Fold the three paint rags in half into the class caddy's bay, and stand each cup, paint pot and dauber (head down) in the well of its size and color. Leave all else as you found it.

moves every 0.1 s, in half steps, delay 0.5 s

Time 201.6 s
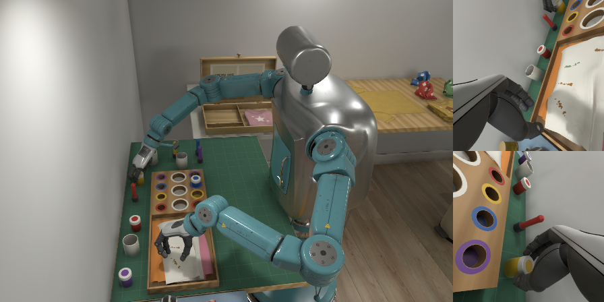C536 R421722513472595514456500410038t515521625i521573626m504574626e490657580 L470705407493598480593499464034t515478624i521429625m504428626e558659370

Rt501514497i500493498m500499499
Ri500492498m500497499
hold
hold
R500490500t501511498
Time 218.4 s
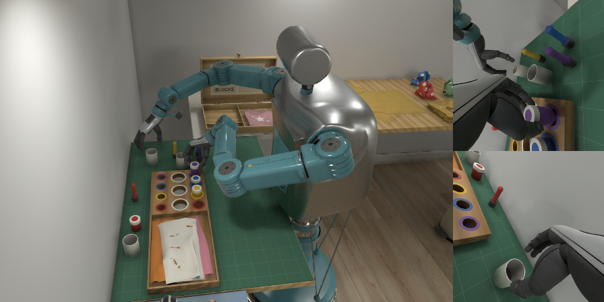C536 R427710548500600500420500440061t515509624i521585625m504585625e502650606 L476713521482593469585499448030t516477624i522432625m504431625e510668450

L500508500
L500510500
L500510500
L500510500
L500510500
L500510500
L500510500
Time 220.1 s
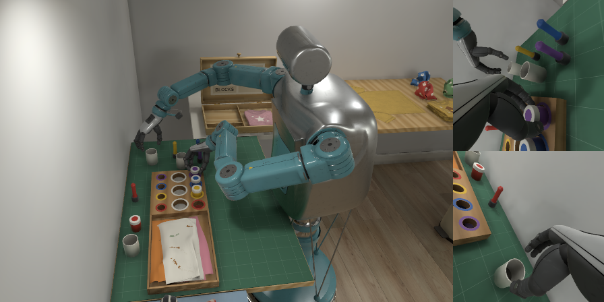C536 R427710548500600500420500440061t515509624i521585625m504585625e502650606 L476719521482593469585499448030t516477624i522432625m504431625e512671450

Lt500495499i500504499m500502499
Lt501500500i501500500m500501500
L500498500t501501500i500499500m500499500
Lt501501500i500498500m500498500
Lt500502500i500498500m500497500
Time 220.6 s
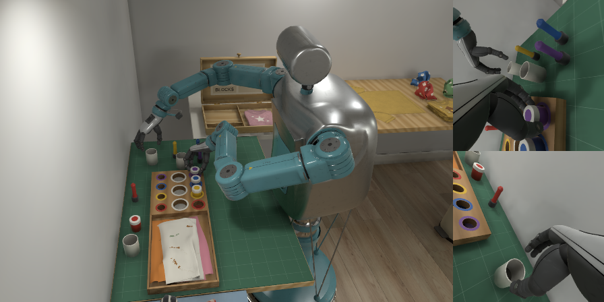C536 R427710548500600500420500440061t515509624i521585625m504585625e502650606 L476719521482593469585499448030t515477624i521432625m504431625e512671450

Lt500503500i500497500m500497500
Lt500507500i500492500m500493500
Lt499505500
Li499495500m500495500
hold
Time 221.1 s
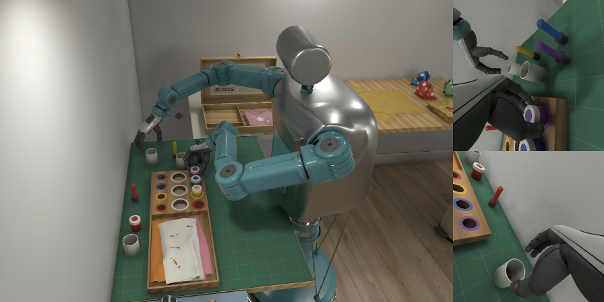C536 R427710548500600500420500440061t515509624i521585625m504585625e502650606 L476719521482593469585499448034t516479624i522430625m504430625e512671450

L500494500t500501500i499498500m500498500
L500482500
L500466500t500501500i500499500
L499452498
L490448487e486472484
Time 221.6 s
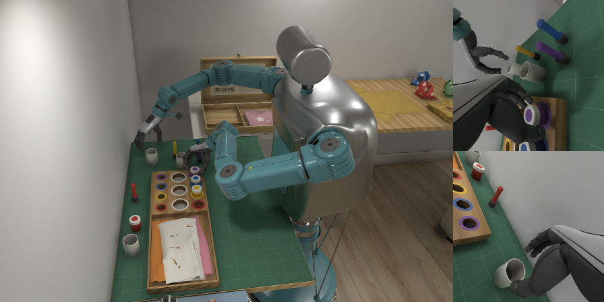C536 R427710548500600500420500440061t515509624i521585625m504585625e502650606 L476719521482593469585499448047t515485624i521422625m504422625e512671450

L475454463502504499500e484470459
L463468442502506499500
L455486428502508499500
L451498425502508499500
L451504425502508499500
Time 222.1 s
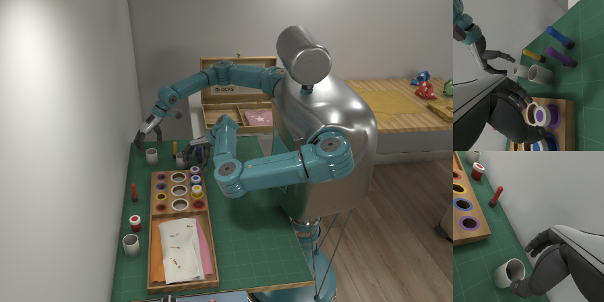C536 R427710548500600500420500440061t515509624i521585625m504585625e502650606 L476711521481593469585499448050t515485624i521421625m504421625e511669450

L451504425502508499500
L453502424501508497500
L451502423500508500500
L451502425500508500500e513486442
L451502425502510499500e513484446
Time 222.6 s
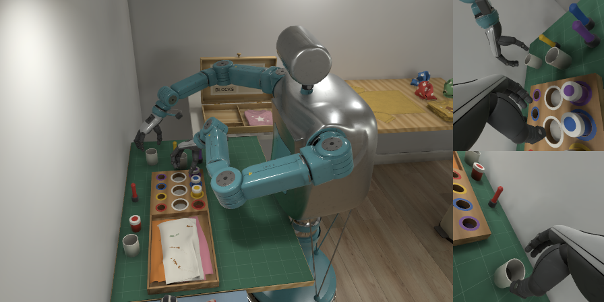C536 R427710548500600500420500440061t515509624i521585625m504585625e502650606 L465705504480594472582500443050t515485624i521421625m504421625e508664434

L451502425502508499500e515486450
L451504425502508499500
L451502425502508499500
L451502425502508499500
L451504425502508499500
